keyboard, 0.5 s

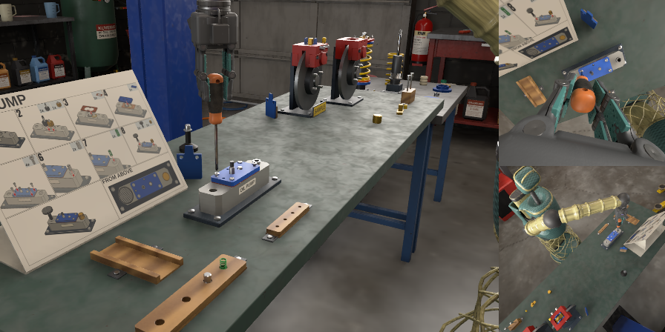R -68 200 956, -1 100 0, 95 1 32, 31. Camera 453, 0 36 93, 100 0 0

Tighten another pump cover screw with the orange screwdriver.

> a1 f1 s3 i1 q56 x8
